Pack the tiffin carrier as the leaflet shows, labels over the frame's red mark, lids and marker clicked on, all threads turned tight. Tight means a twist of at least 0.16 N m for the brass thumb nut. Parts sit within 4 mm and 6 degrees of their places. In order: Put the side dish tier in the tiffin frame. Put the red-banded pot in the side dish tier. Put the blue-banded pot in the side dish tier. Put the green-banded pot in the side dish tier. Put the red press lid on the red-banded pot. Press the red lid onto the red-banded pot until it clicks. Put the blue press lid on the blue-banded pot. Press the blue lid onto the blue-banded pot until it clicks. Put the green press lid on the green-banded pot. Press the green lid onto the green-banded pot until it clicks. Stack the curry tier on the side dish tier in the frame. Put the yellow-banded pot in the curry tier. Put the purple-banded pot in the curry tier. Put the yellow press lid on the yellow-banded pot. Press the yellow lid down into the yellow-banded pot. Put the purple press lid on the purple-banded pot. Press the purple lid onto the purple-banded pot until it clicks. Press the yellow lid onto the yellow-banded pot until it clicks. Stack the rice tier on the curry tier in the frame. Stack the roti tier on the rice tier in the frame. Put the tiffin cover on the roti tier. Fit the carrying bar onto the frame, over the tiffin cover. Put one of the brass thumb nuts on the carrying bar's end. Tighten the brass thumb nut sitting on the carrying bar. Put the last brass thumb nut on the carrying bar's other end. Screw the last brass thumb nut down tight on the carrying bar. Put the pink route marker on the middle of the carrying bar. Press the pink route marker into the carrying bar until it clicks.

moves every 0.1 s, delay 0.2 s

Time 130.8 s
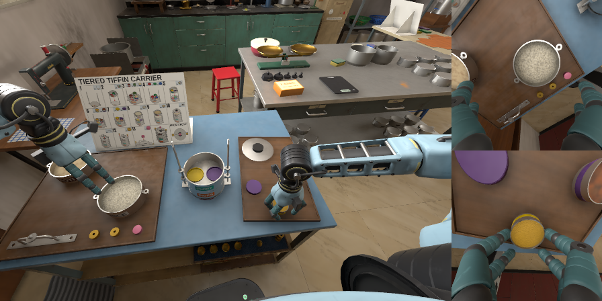C548 R545633309510599492596493528048t518469632i519534632m481527631r481473631e609551293 L403600321500600500583500445112t519582621i519416620m481416620r481584620e379546248 E485548

Rt500512498i500482497m500490498r500510498
Ri500482496
hold
hold
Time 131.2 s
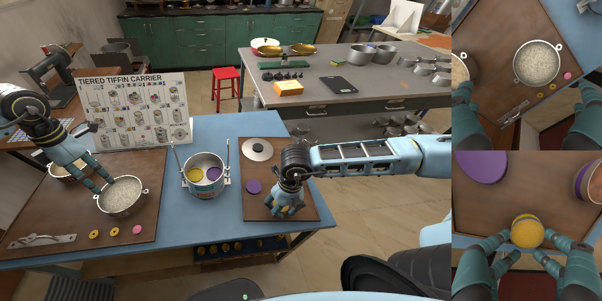C548 R545633308510599492596493528047t518470631i519533631m481516628r481483628e609551293 L403599321500600500583500445112t519582621i519416620m481416620r481584620e378546248 E485548

R500493499
R500485499500499500500
R497470501500493500500
R491457503500487500500
R479448508500480500500
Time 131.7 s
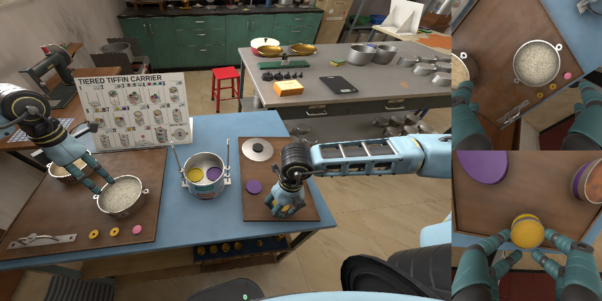C548 R545631308510599492596493528047t518470631i519533631m481515628r481485628e609551292 L403600321500600500583500445112t519582621i519416620m481416620r481584620e378546248 E485548

R467444512500476500500
R459442516500473500500e464471532
R455441517499472500500
R455441517499471500500
